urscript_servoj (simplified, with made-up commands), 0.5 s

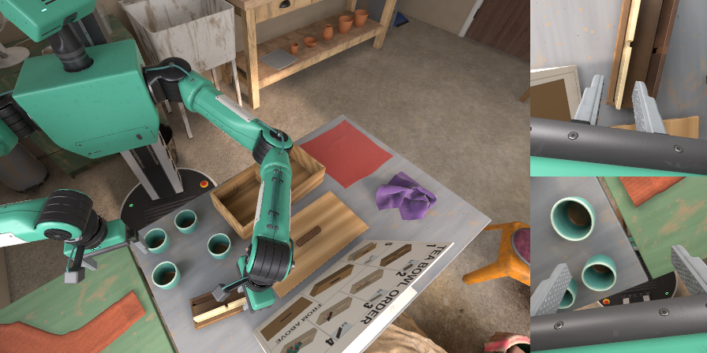R joints 95 17 -83 92 -85 98 -104, 569 5 172, 0 0 -100, 0 -100 0, 110. L joints 76 34 -59 65 85 -96 -62, 743 265 99, 0 -31 -95, -100 -2 1, 32. Torso joints 492. Base. Camera 918 275 800, -58 18 -80, 33 94 -3
right: servoj([1.6653, 0.2936, -1.4572, 1.6090, -1.4770, 1.7081, -1.8144])
right: rq_move(0)
left: servoj([1.3179, 0.5974, -1.0383, 1.1261, 1.4921, -1.6743, -1.0739])
left: rq_move(181)
set_torso([0.492])
set_base([0.000, 0.000, 0.0000])

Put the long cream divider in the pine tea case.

left: servoj([1.2526, 0.5901, -1.0449, 1.1638, 1.4682, -1.6188, -1.0597])
